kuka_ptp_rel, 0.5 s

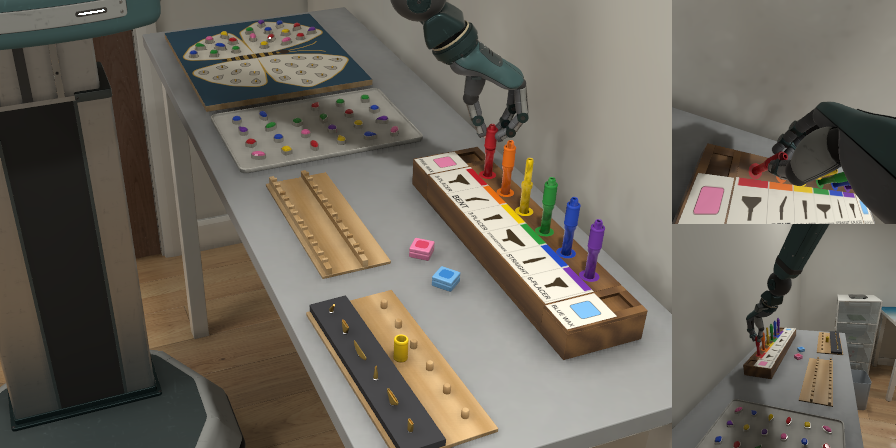R joints -67 61 82 0 2, 312 625 123, -2 1 -100, 42 91 0, 8, tips 15 35 124, 21 58 125, 4 59 125. Torso joints 776. Base. Camera 1365 3 747, -79 29 -55, 35 94 -1

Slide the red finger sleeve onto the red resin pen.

PTP_REL {A1 0.00, A2 0.14, A3 -0.01, A4 -0.13, A5 0.00}
GRIP(0.0)
SET_thumb({thumb_x -0.7, thumb_y -5.3, thumb_z 2.8})
SET_index({index_x 0.8, index_y 3.6, index_z 1.8})
SET_middle({middle_x -0.4, middle_y 1.7, middle_z 0.5})
